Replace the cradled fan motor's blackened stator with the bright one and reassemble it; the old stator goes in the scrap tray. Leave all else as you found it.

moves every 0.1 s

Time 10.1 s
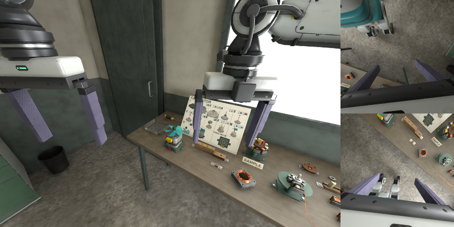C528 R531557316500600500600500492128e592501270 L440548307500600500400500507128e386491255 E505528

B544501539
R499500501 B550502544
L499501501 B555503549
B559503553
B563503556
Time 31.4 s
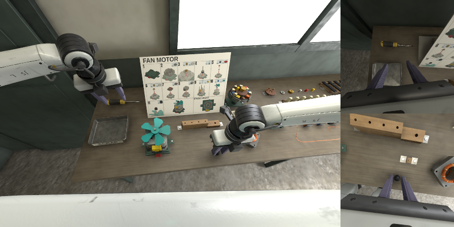C554 R549635297500600500599500511030e614535282 L434603344490595528594499535063e379537280 E499554

R493457501e502478496 L491501519493471497500
R488451502e497474500 L491503520494471497496
R485449503500500500500e495474501 L491504520495471496500
R480452503e490475506 L493504521496471495496
R471458504e479477515 L493504522496471495500
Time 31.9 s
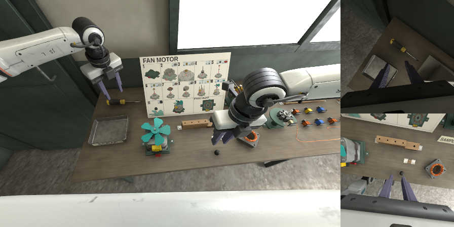C554 R540609298500600501599500511030e612522282 L430605355487599510560500580055e390538290 E499554

R462467507499500500504e468479523 L493504522497471495496
R454480509e459485529 L492504522498471494500
R449490509500500500507e453490530 L493503523499472494496
R447495509e450496528 L494503523499472494500
R447497509500500501503e450498523 L494504521499473494500
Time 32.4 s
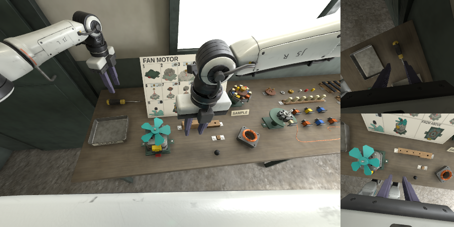C554 R514600303501600500599499511039e589514297 L426606367496600500509501600047e402540296 E499554

R447498510e450499518 L495503517500479495500
R447498510500500501503e451501514 L496502512501486498500
R448498509 L498500506501493499500
R452498509
R462498507
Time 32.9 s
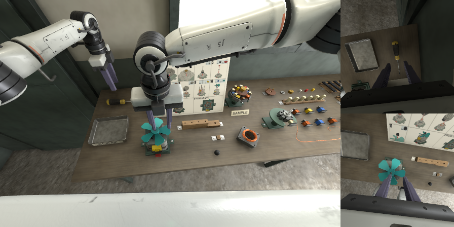C554 R486599308501600499599499511042e561515304 L425607371500600500491500600047e407540299 E499554

R474498505
R489499503
R498500501
hold
hold
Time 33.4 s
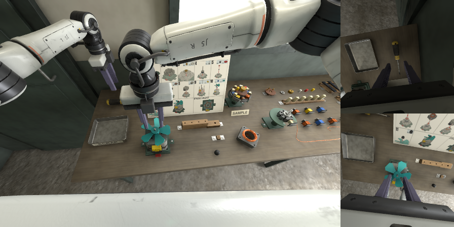C554 R481599309500600500599500511042e554516305 L425607371500600500491500600047e406540299 E499554

hold
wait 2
R500508501500500500497 L500512500500500500495
R500516501 L500525500500500500491
R500517500 L500535500
R500515500 L499538500
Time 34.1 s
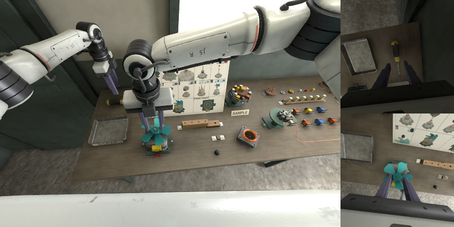C554 R481604309500600500599500511039e554518305 L425617371500600500491500600041e407544299 E499554

R500513500 L499538499
R500511500 L500536500
R500506500 L501532500
R500502500500500500485 L500528500
L500522500
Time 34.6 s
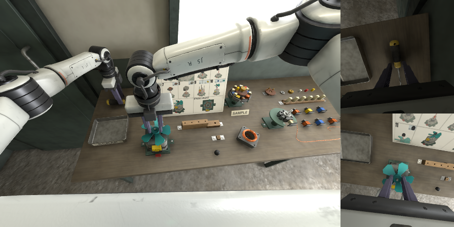C554 R481608309500600500599500511031e554521306 L425635371500600500491500600038e412553299 E499554

L500515501
L500508501
hold
L500500500
L500500500500500500462
hold
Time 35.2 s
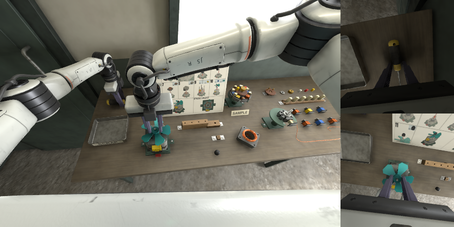C554 R481608309500600500599500511030e554521306 L425640371500600500491500600038e414555299 E499554

hold
hold
hold
hold
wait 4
R500488500 L500485500
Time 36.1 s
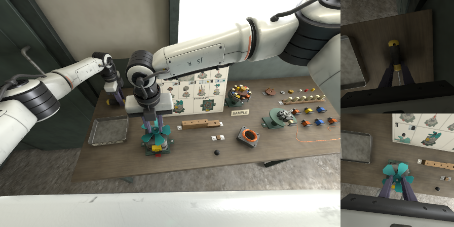C554 R481608309500600500599500511030e554521306 L425639371500600500491500600026e414555299 E499554

R502476499 L500470500
R511473498e513482496 L500456500
R522479496 L500448499
R536491495 L500444500
R546502493500500500500 L501448498500502500500
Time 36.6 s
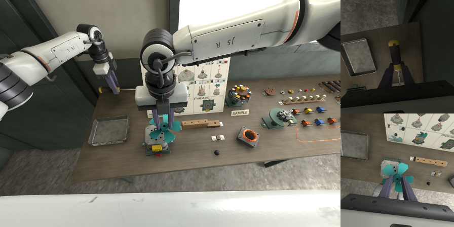C554 R493599307500600500599500511030e564514304 L425613371500600500491500600026e407544298 E499554

R550507493 L501461491500512502500
R549510493 L501475484500523504500
R545518494e540504488 L501488481500529504500
R539528494 L501495479500530504500
R528538496 L501497479501531504500
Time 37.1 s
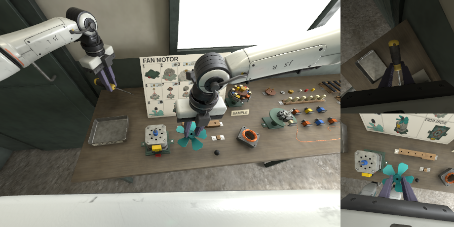C554 R518609304499600500599501511030e588517298 L426603362493600503538500593026e397538294 E499554

R518545498 L502497480501531504500
R511549499 L502497480501530503500
R506548499 L502497480502530503500
R503538499 L503497480503531502500
R501527500 L503496480503531502500e480494483
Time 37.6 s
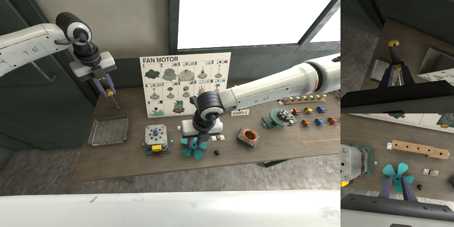C554 R522633303500600500599500511030e590531300 L427601351492599513584499555026e385537286 E499554

R500517500 L504496480503531502500e481494483
R500510501 L504497480503530502500e481498482
R500504500 L504497480504530501500
L504496480504531500500
L505497480503531500500
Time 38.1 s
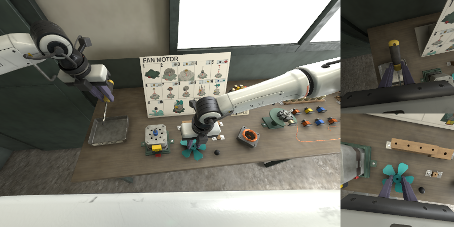C554 R522636303500600500599500511030e589534300 L429599340500597524600500498026e375536274 E499554

L505497480503531500500
L505497479504531499500
L505496479504531498500
L506496478503531498500
L506496478503531498500
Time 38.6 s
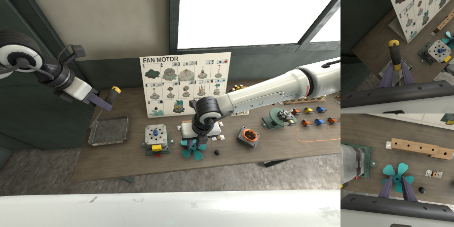C554 R522636303500600500599500511030e589534300 L432597329516595526585500447026e366537261 E499554

L506497478504530496500
L507496477505530494500
L508494476506529491500
L509494476507527487500
L509493476508524482500
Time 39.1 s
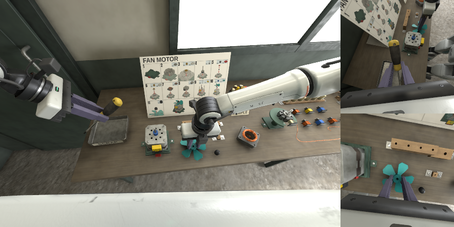C554 R522636303500600500599500511030e589534300 L437594315547586520540499409026e360537244 E499554

L510491476508521478500
L510489478508517475500
L510489479507513473500
L510488480506510471500
L509486482505508469500
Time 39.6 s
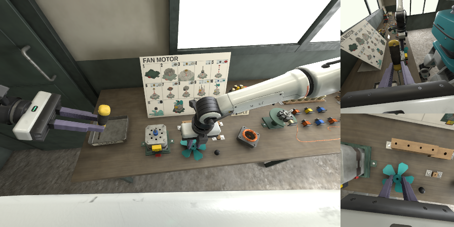C554 R522636303500600500599500511030e589534300 L442588303586549513515499401026e359536227 E499554

L507485484505506469500
L506485486504504470500
L505488489503502476500
L503491493502500483500
L502495497501500491500
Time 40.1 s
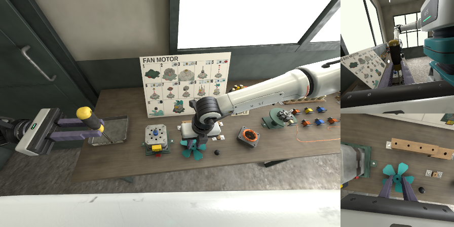C554 R522636303500600500599500511030e589534300 L444583297599506511511500401026e359538229 E499554

L501498499
hold
hold
R500501500500500500510
R500501500500500500509
hold
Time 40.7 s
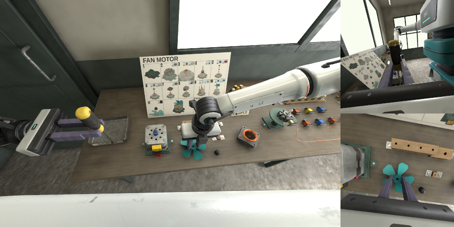C554 R522636303500600500599500511030e589534300 L444582297599506511511500401026e359538229 E499554

hold
hold
hold
R500499500
R500488500e501490499
R499474500e502481498
